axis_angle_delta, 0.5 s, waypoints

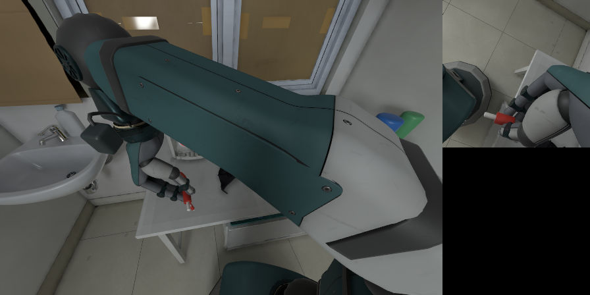R 164 296 1135, 2 -69 -72, -9 72 -69, 8, tips 14 32 125, 21 55 126, 4 55 126. Base. Camera 22 190 1397, 73 15 -66, 20 -98 0

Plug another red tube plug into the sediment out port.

position: 2.7 -11.1 -6.6; rotation: -0.46 0.12 -0.88 38.2; gripper: 0.0; thumb: 0.3 1.7 -0.5; index: 0.0 -1.2 -0.5; middle: 0.0 -0.6 -0.3
base: 0.0 0.0 0.0
